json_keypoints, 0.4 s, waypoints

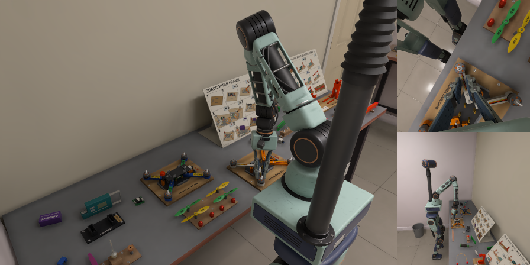R 294 -133 39, -12 13 -98, 70 71 0, 15. Base. Camera -277 664 833, 66 -54 -53, -64 -77 -1
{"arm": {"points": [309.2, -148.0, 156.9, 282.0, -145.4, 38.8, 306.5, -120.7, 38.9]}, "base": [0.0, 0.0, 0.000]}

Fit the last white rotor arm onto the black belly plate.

{"arm": {"points": [308.8, -148.2, 154.0, 283.9, -143.2, 35.8, 304.5, -122.9, 35.9]}, "base": [0.2, -0.2, 0.001]}
